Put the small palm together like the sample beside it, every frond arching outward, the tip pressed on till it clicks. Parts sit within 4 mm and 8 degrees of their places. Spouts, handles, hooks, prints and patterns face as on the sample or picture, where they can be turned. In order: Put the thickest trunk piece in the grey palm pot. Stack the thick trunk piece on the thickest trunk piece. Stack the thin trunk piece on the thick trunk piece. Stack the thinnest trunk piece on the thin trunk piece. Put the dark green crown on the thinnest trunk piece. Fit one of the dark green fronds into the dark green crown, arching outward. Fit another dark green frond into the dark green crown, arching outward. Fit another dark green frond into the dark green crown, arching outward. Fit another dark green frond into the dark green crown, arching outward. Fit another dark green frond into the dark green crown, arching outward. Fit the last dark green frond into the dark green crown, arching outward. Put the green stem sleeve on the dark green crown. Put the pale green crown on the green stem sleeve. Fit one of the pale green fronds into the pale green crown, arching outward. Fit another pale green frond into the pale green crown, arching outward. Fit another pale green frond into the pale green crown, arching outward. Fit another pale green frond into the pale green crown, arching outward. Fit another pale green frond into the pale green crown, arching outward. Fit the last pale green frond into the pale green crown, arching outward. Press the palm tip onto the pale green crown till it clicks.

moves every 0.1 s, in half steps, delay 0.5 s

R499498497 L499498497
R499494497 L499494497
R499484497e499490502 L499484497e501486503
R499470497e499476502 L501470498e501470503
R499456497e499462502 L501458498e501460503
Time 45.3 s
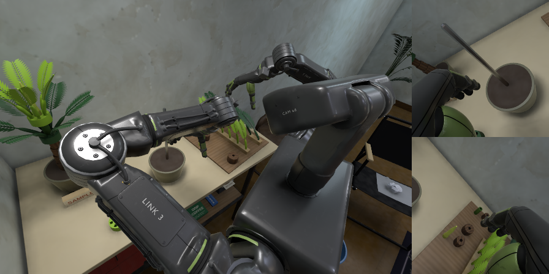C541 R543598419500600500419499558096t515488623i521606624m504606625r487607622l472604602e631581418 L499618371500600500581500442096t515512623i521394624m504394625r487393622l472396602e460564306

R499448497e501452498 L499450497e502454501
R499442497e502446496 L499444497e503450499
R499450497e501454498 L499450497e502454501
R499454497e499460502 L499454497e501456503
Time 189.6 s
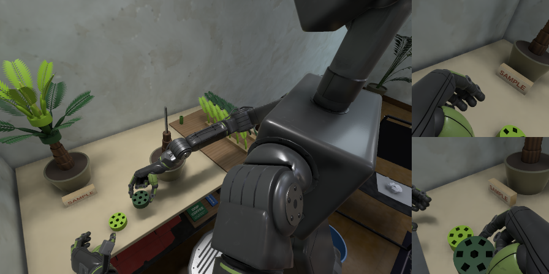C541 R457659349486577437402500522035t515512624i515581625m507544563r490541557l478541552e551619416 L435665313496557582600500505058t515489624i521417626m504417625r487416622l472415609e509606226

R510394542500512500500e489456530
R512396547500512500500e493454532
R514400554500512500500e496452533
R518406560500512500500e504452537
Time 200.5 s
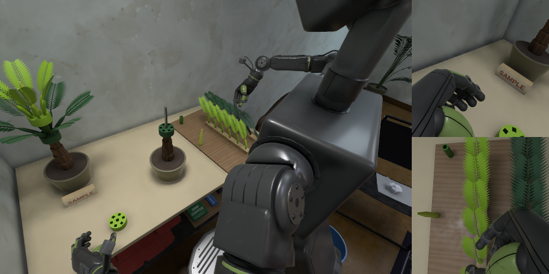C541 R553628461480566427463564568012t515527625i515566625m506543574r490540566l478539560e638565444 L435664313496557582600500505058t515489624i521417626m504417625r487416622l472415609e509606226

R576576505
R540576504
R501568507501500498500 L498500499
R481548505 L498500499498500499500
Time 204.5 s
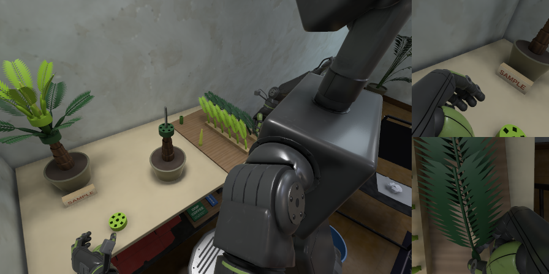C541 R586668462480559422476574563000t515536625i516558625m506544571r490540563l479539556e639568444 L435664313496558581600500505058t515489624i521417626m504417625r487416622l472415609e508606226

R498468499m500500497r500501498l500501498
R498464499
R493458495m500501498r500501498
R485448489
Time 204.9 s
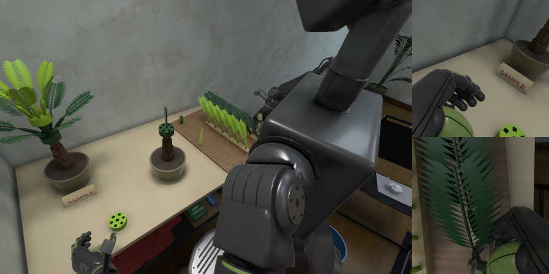C541 R586668461480559422476574563000t515536625i516558625m506544568r490540560l479540554e639568444 L435664313496558581600500505058t515489624i521417626m504417625r487416622l472415609e508606226

R469434480m500501498r500501499l500501499
R454424471
R438422462500502500500
R425426457r499502499e508486492
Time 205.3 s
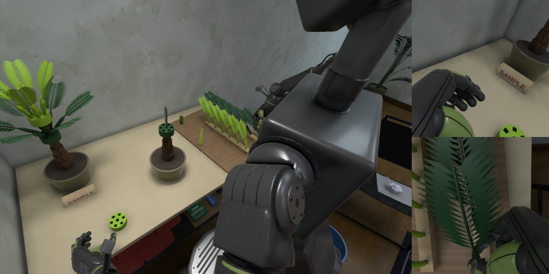C541 R586661461480559422476574563000t515536625i516558626m506544565r490541558l478541552e640564443 L435664313496558581600500505058t515489624i521417626m504417625r487416622l472415609e508606226

R417432455500502500500e503506499
R412438455
R410444457500502500500
R405450459
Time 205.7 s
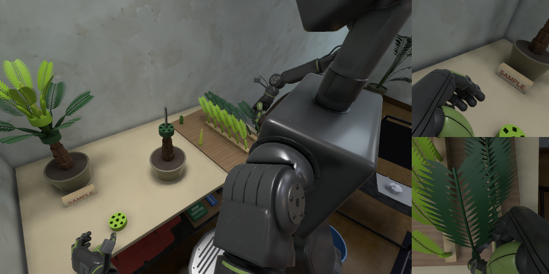C541 R578646457479560422476574563000t515536625i516558626m506545563r490541556l478542551e642556441 L435664313496558581600500505058t515489624i521417626m504417625r487416622l472415609e508606226

R400456459499502502500
R397458460
R397460462499504502500
R397462462e404578530
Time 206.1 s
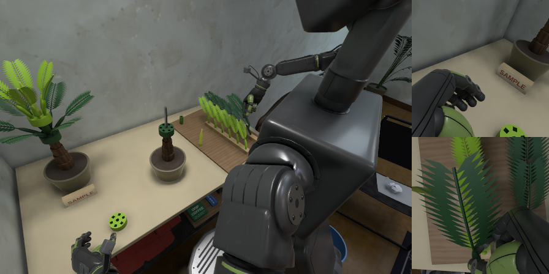C541 R559632447478560423477573564000t515536625i516558626m506545563r490543556l478542551e642556441 L435664313496558581600500505058t515489624i521417626m504417625r487416622l472415609e508606226

R397462460502502501500
R397462460502502501500
R397464460
R397462460501502503500
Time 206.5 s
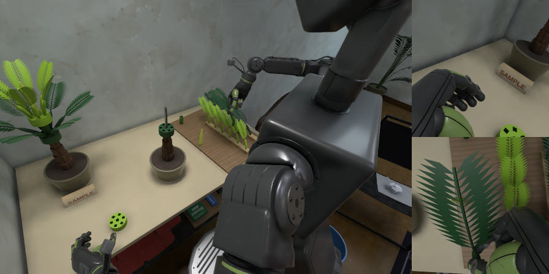C541 R537622438477560424477573565000t515537625i516558626m506545562r490543556l478542551e633572447 L435664313496558581600500505058t515489624i521417626m504417625r487416622l472415609e508606226

R399462461
R402460460502502501500
R412464462
R427468466
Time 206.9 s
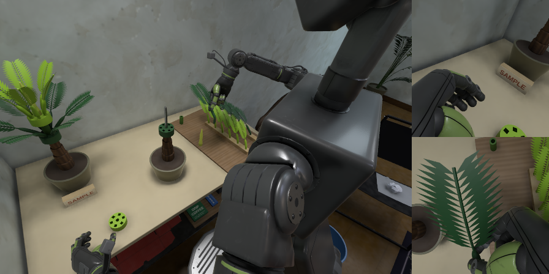C541 R514614430475561425478572565000t515537625i516558626m506545562r490543556l478542551e610587453 L435664313496558581600500505058t515489624i521417626m504417625r487416622l472415609e508605226

R446474474499502502500
R464482482
R480490491
R494496498
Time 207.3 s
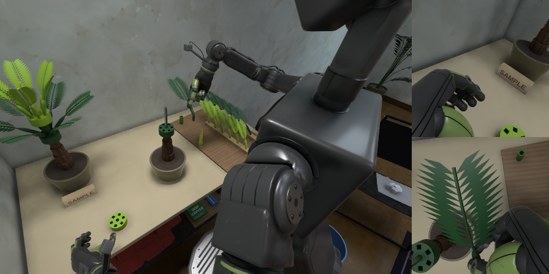C541 R492606421473561425479572566000t515537625i516558626m506545562r490543556l478542551e583590452 L435665313496558581600500505058t515489624i521417626m504417625r487416622l472415609e508606226

R502498501
hold
hold
hold
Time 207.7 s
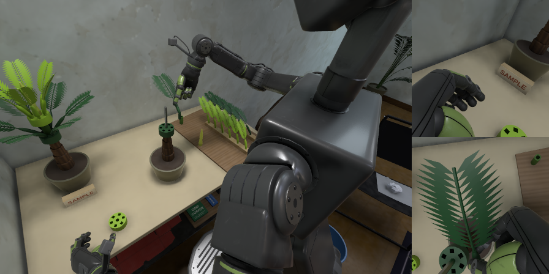C541 R480602416473561425479572566000t515537625i516558626m506545562r490543556l478542551e568587449 L435665313496558581600500505058t515489624i521417626m504417625r487416622l472415609e509605226

hold
R506498501
Rt502512496
R506498502
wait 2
R490498493t502513495i502487495
R475498487502500501500t502514495i502486495
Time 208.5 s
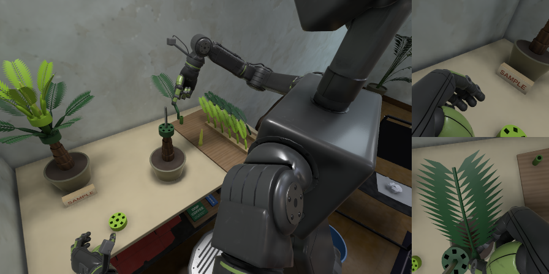C541 R480602416472561425479572566000t515537625i516558626m506545562r490543556l478542551e567587449 L435665313496558581600500505058t515489624i521417626m504417625r487416622l472415609e509605226

R468498484
R466498483503502499500i502486495
R466498483
R466500483502500501500
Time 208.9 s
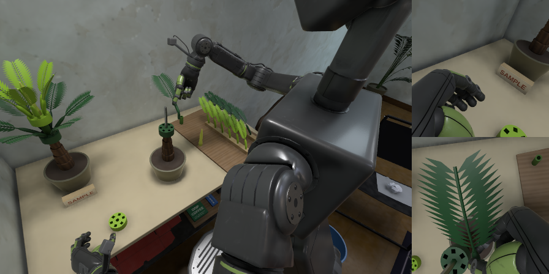C541 R480602416472561425479572566000t515537625i516558626m506545562r490543556l478542551e567587449 L435665313496558581600500505058t515489624i521417626m504417625r487416622l472415609e508605226

R471504487
R480508491e483494493
R492506494
hold
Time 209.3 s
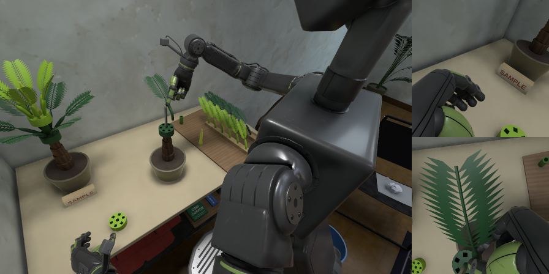C541 R473602413472562426480571567000t516537624i516558625m506545562r490543556l478542551e560586446 L435665313496558581600500505058t515489624i521417626m504417625r487416622l472415609e508605226

hold
hold
R502500501503500503500
R503504499504500506500
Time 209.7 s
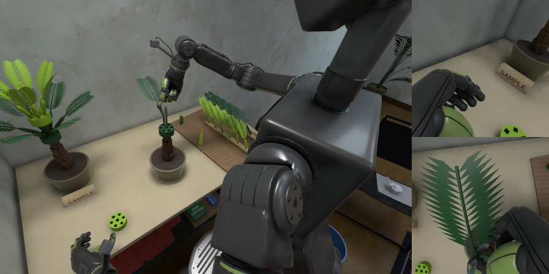C541 R466603410472562427479571568000t516537624i516558625m506545562r490543556l478542551e554585444 L435665313496558581600500505058t515489624i521417626m504417625r487416622l472415609e509606226

R504506500
R504508500
R504508500500498500500
R505508498
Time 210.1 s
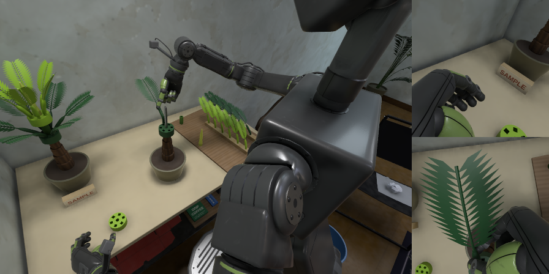C541 R466603409472562427479571568000t516537624i516558625m506545562r490543556l478542551e554585444 L435665313496558581600500505058t515489624i521417626m504417625r487416622l472415609e509606226

R506506496
R506506496
hold
hold
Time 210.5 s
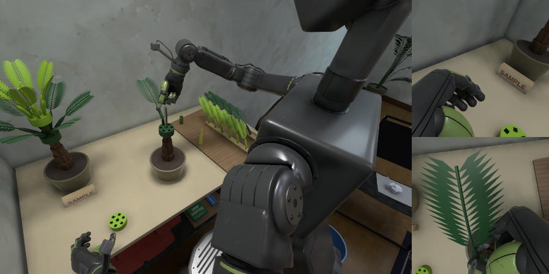C541 R466605409471563428478569569000t516537624i516558625m506545562r490543556l478542551e555586444 L435665313496558581600500505058t515489624i521417626m504417625r487416622l472415609e509606226

hold
R506508496502498501500t501521492i504479491m500500501
R508514497501496503500t501525490i504476489
R506516496t501526489i505476489
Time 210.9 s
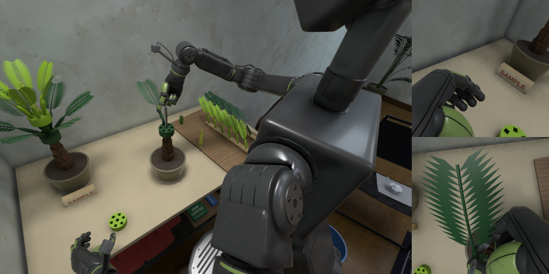C541 R466607409471563428477569569000t516536624i516558625m506545562r490543556l478542551e556587444 L435665313496558581600500505058t515489624i521417626m504417625r487416622l472415609e508606226

R506518496
R503518497m500500499
R504518495
R507516494
hold
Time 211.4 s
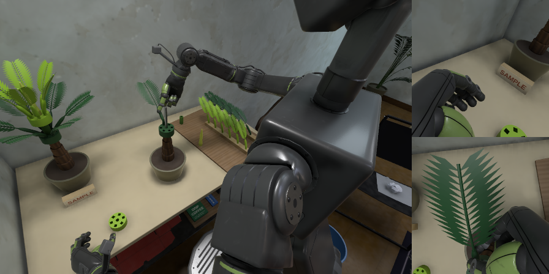C541 R467608409471563428475568569000t517537624i517557625m506545563r490543556l478542551e557588444 L435665313496558581600500505058t515489624i521417626m504417625r487416622l472415609e508606226

R507508494
hold
R503504497
R503500499
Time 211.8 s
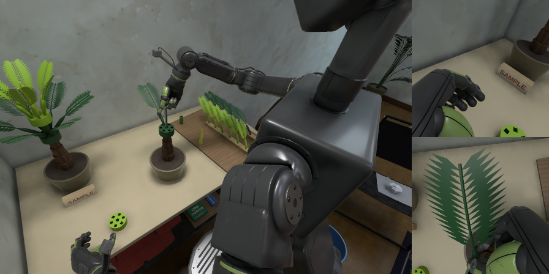C541 R467611409471563428475568569000t517537624i516557625m506545562r490543556l478542551e557590444 L435665313496558581600500505058t515489624i521417626m504417625r487416622l472415609e508606226

R503500499
hold
hold
R504498502
hold
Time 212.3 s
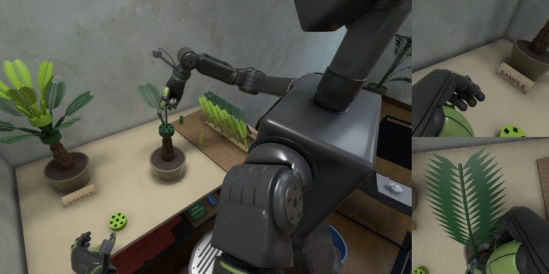C541 R467611409471563428475568569000t517537624i516557625m506545562r490543556l478542551e557590444 L435665313496558581600500505058t515489624i521417626m504417625r487416622l472415609e509606226

R503498499
hold
Rt500516494i503485494
Rt500503499i500497499
Rt500498500i500502500
